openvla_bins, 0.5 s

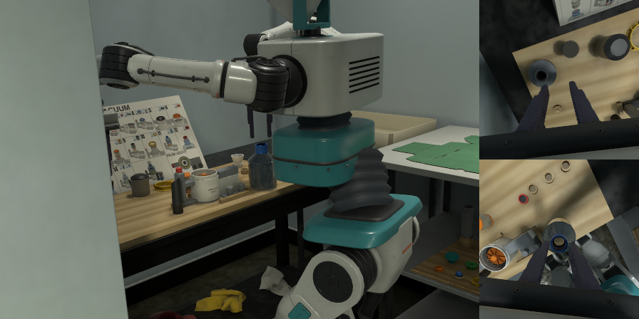R 63 -79 1563, 6 97 25, 100 -6 0, 40. L -387 37 1452, 6 96 26, 86 -18 48, 40. Base. Camera 512, -6 -97 -25

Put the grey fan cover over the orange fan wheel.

128 128 128 128 128 128 79 98 154 130 128 128 128 79 128 128 128
